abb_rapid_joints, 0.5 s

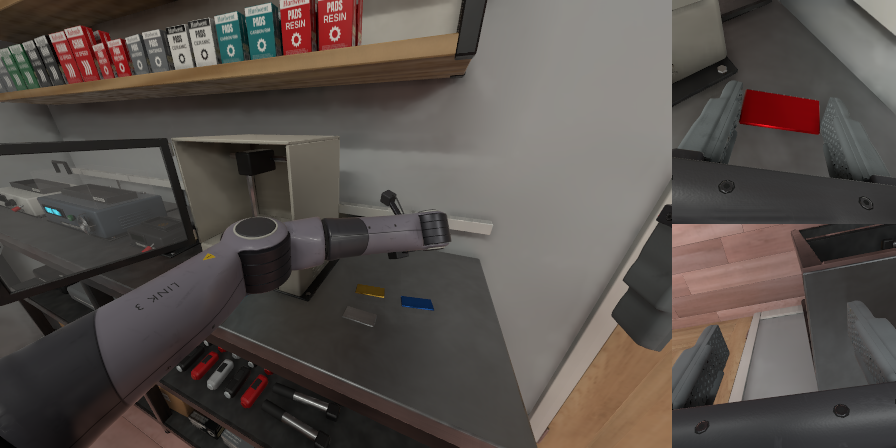R joints 140 37 -96 103 135 -104 70, 321 -158 227, 0 0 -100, 0 100 0, 94. L joints 94 1 -96 53 -140 95 95, 664 147 61, 59 60 -53, 71 -71 -1, 63. Torso joints 263. Camera 144 36 342, 84 35 -40, 39 -92 0
T_ROB_R: MoveAbsJ [140.2,36.7,-96.2,103.2,135.1,-103.6,69.8], vmax, fine, tool0;
T_ROB_R: g_MoveTo 94.0;
T_ROB_L: MoveAbsJ [94.2,0.8,-96.4,53.0,-140.2,94.8,95.4], vmax, fine, tool0;
T_ROB_L: g_MoveTo 63.0;
Set_torso [262.9];

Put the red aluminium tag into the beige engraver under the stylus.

T_ROB_R: MoveAbsJ [140.2,36.7,-96.2,103.3,135.1,-103.6,69.9], vmax, fine, tool0;
T_ROB_L: MoveAbsJ [108.9,15.5,-100.8,91.5,-120.2,104.6,108.2], vmax, fine, tool0;
T_ROB_L: g_MoveTo 52.9;
